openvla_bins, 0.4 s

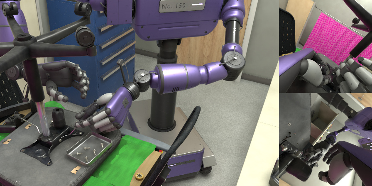R -282 11 1306, 54 45 -71, 84 -26 47, 54, tips 26 42 217, 37 122 219, 7 122 219, -22 123 213, -48 126 191. L -254 113 1322, -92 37 8, -14 -52 84, 12, tips 26 -57 218, 27 -114 221, 10 -77 130, -17 -70 116, -37 -68 104. Camera 1605, 2 -86 -52

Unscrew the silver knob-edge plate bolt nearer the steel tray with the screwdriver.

128 128 128 128 128 128 82 128 128 128 128 128 128 128 128 128 128 128 128 128 128 128 136 132 130 130 132 108 17 128 128 127 129 128 128 127 129 128 128 128 128 128 128 128
